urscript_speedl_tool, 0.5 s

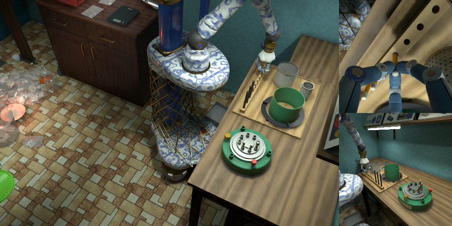R 544 1256 1389, 1 100 0, 93 -1 -36, 3, tips 0 -10 146, 8 5 146, -9 5 146. Base. Camera 1340, 0 76 65, 100 0 0

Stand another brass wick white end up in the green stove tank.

speedl(in_tool([-0.134, 0.004, -0.152, 0.00, 0.00, 0.15]), a=5)
rq_move(255)
set_thumb([0.000, 0.000, 0.000])
set_index([0.000, 0.000, 0.000])
set_middle([0.000, 0.000, 0.000])
set_base([0.000, 0.000, 0.000])
